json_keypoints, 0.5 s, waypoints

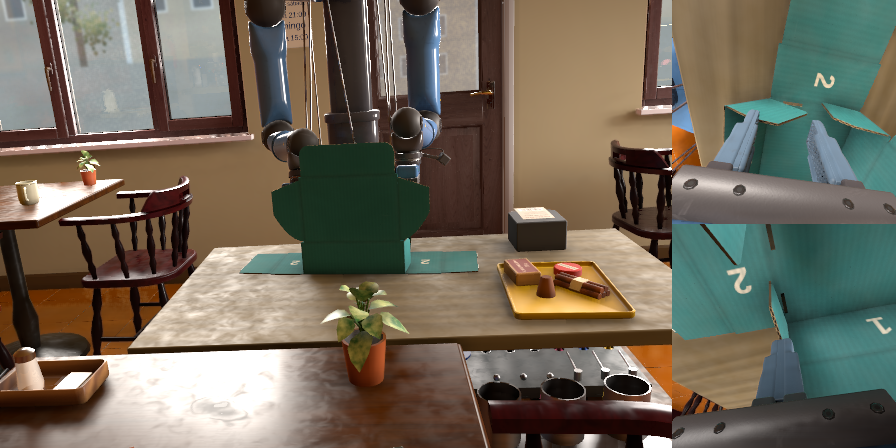R 474 -111 89, 37 -4 -93, 13 99 1, 0. L 395 150 107, 9 -1 -100, 99 -12 9, 52. Base. Camera 1863 86 484, -96 -8 -26, -6 100 -7
{"right": {"points": [429.2, -105.7, 200.7, 472.7, -120.7, 89.4, 475.2, -100.9, 89.5]}, "left": {"points": [384.9, 151.4, 226.1, 431.2, 145.7, 109.7, 359.5, 154.5, 103.4]}, "base": [0.0, 0.0, 0.000]}

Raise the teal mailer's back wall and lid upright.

{"right": {"points": [432.0, -106.4, 193.2, 475.7, -122.0, 82.0, 478.3, -101.4, 82.1]}, "left": {"points": [420.5, 145.9, 220.7, 466.6, 140.2, 104.3, 395.0, 148.9, 98.0]}}
